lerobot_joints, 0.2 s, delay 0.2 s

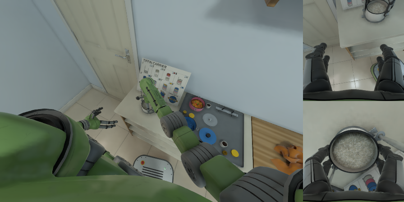R joints -37 33 30 27 34 -109 44, 540 135 47, 2 -1 -100, 88 47 1, 108, tips 19 -61 148, 18 63 147, -18 63 147, -18 -61 147. L joints 73 -47 60 95 96 -130 49, 329 375 133, 69 -24 -68, -44 -89 -13, 126, tips 18 74 147, 18 -74 147, -18 -74 147, -18 74 147. Torso joints 753. Base. Camera 103 17 768, 55 12 -83, 21 -98 0
{"right_j1.pos": -36.5, "right_j2.pos": 33.2, "right_j3.pos": 29.7, "right_j4.pos": 27.4, "right_j5.pos": 33.6, "right_j6.pos": -108.9, "right_j7.pos": 43.6, "right_grip.pos": 86, "right_thumb_x.pos": 18.8, "right_thumb_y.pos": -61.4, "right_thumb_z.pos": 147.5, "right_index_x.pos": 18.4, "right_index_y.pos": 62.8, "right_index_z.pos": 147.1, "right_middle_x.pos": -18.4, "right_middle_y.pos": 63.0, "right_middle_z.pos": 147.3, "right_ring_x.pos": -18.4, "right_ring_y.pos": -61.4, "right_ring_z.pos": 147.4, "left_j1.pos": 72.6, "left_j2.pos": -47.2, "left_j3.pos": 59.5, "left_j4.pos": 95.2, "left_j5.pos": 95.6, "left_j6.pos": -129.9, "left_j7.pos": 48.6, "left_grip.pos": 100, "left_thumb_x.pos": 18.4, "left_thumb_y.pos": 74.0, "left_thumb_z.pos": 146.6, "left_index_x.pos": 18.4, "left_index_y.pos": -74.1, "left_index_z.pos": 146.5, "left_middle_x.pos": -18.4, "left_middle_y.pos": -74.1, "left_middle_z.pos": 146.5, "left_ring_x.pos": -18.4, "left_ring_y.pos": 74.1, "left_ring_z.pos": 146.5, "t1.pos": 752.8, "forward.pos": 0.0, "left.pos": 0.0, "turn_left.pos": 0.0}

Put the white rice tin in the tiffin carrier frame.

{"right_j1.pos": -36.5, "right_j2.pos": 32.8, "right_j3.pos": 29.9, "right_j4.pos": 27.6, "right_j5.pos": 33.6, "right_j6.pos": -109.0, "right_j7.pos": 43.6, "right_grip.pos": 97, "right_thumb_x.pos": 19.0, "right_thumb_y.pos": -70.7, "right_thumb_z.pos": 146.5, "right_index_x.pos": 18.4, "right_index_y.pos": 70.9, "right_index_z.pos": 146.7, "right_middle_x.pos": -18.4, "right_middle_y.pos": 72.2, "right_middle_z.pos": 146.9, "right_ring_x.pos": -18.4, "right_ring_y.pos": -69.2, "right_ring_z.pos": 147.2, "left_j1.pos": 72.6, "left_j2.pos": -47.3, "left_j3.pos": 59.6, "left_j4.pos": 95.2, "left_j5.pos": 95.6, "left_j6.pos": -129.9, "left_j7.pos": 48.6, "left_grip.pos": 100, "left_thumb_x.pos": 18.4, "left_thumb_y.pos": 74.0, "left_thumb_z.pos": 146.6, "left_index_x.pos": 18.4, "left_index_y.pos": -74.1, "left_index_z.pos": 146.5, "left_middle_x.pos": -18.4, "left_middle_y.pos": -74.1, "left_middle_z.pos": 146.5, "left_ring_x.pos": -18.4, "left_ring_y.pos": 74.1, "left_ring_z.pos": 146.5, "t1.pos": 752.7, "forward.pos": -0.1, "left.pos": 0.1, "turn_left.pos": 0.0}
